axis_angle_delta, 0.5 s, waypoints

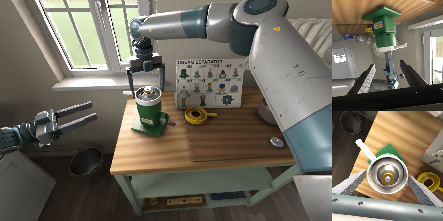R 682 11 218, -1 0 -100, 30 -95 0, 128. L 570 235 221, 46 -89 0, 89 46 0, 76. Base. Camera 139 -7 579, 74 -9 -67, -12 -99 0

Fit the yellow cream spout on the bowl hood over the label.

right position: 0.2 -3.2 7.4; rotation: -0.02 0.02 1.00 2.9
left position: 0.0 0.0 0.0
base: 0.0 0.0 0.0
